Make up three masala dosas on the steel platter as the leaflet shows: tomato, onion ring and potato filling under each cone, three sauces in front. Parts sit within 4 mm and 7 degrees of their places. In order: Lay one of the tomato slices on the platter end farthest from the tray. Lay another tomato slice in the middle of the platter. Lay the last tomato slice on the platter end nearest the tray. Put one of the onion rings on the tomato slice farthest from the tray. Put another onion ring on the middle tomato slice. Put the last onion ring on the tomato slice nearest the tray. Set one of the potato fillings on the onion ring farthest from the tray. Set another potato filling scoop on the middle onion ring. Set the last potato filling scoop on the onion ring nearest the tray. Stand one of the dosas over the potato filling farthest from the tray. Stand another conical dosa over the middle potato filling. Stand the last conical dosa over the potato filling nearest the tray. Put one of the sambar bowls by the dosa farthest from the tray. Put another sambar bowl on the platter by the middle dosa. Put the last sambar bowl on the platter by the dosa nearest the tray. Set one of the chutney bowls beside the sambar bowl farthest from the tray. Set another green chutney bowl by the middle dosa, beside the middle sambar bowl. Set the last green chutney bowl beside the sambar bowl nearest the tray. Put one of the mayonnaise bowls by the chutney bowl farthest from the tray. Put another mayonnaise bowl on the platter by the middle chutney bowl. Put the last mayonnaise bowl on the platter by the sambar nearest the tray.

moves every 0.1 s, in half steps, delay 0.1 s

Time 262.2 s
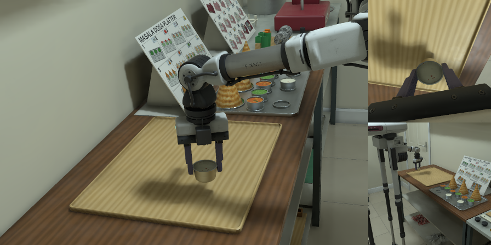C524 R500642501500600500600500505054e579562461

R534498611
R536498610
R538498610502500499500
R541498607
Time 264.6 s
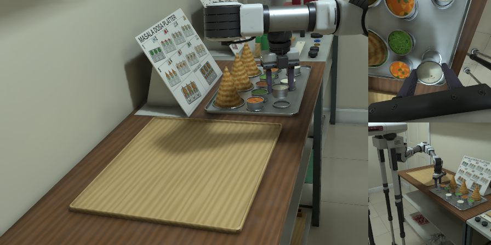C524 R564648617499600499600501505054e517570542

R504538505e498530507
R501526502
R500514500
hold
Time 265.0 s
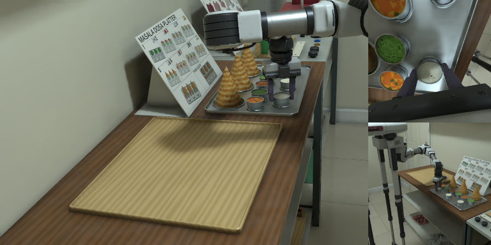C524 R565654617500600500600500505054e517575544

hold
hold
R500500500499500498512
hold
R500500500500500500500
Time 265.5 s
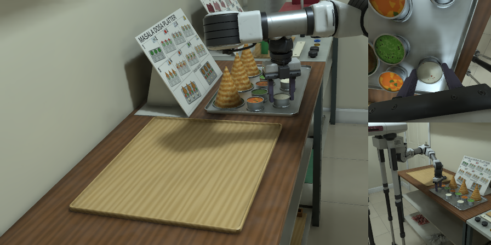C524 R565654617500600500600500505054e517575543

hold
hold
hold
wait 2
R500478500
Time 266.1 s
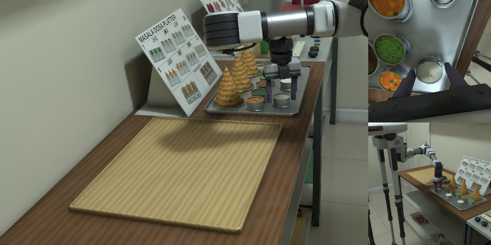C524 R565654617500600500600500505066e517575543

R498456499
R492430488
R484418476
R470418455
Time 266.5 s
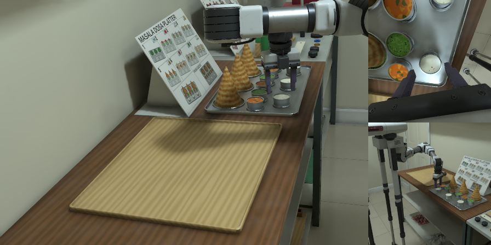C524 R563641615500600500600500505066e517567538

R461428441
R456434432
R456436432e533472394
R457438436e536482405
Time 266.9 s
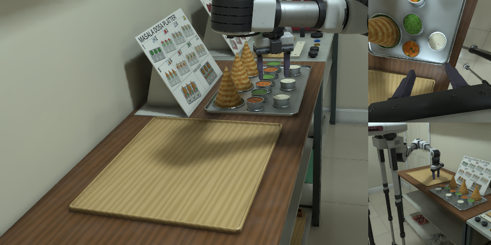C524 R555627602500600500600500505066e523559517

R462446443
R470458457
R481472470
R491486484
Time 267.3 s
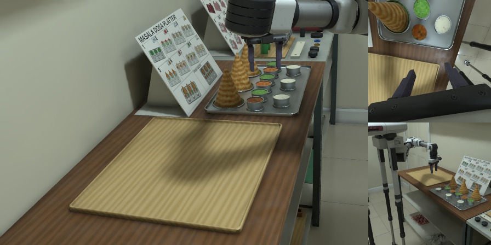C524 R549618592500600500600500505066e529557503

R496496495
hold
hold
hold
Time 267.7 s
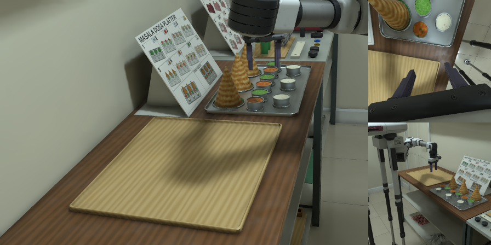C524 R548617592500600500600500505066e529556503

hold
hold
hold
hold
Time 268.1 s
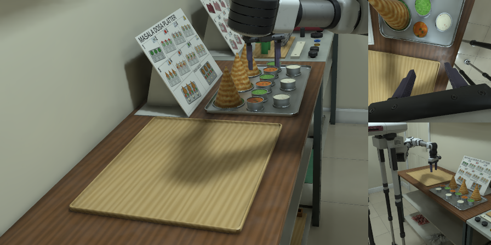C524 R548617592500600500600500505066e529556503

hold
hold
hold
hold
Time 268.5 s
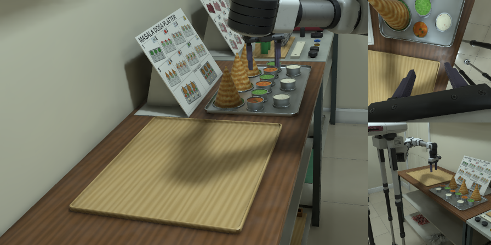C524 R548617592500600500600500505066e529556503

done
